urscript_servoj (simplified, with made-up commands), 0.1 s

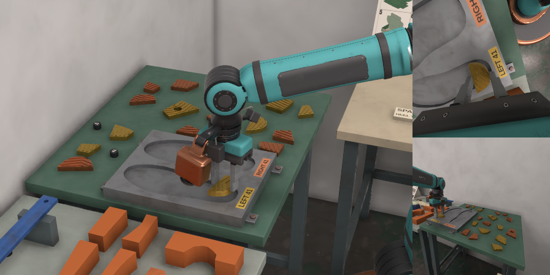R joints -26 -15 119 0 76 -58, 453 194 63, 0 0 -100, -99 11 0, 38. Camera -87 1304 930, 40 -76 -52, -89 -46 -1
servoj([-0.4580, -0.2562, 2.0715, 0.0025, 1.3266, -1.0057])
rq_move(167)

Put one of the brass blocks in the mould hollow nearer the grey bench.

servoj([-0.4570, -0.2554, 2.0763, 0.0029, 1.3199, -1.0072])
rq_move(254)
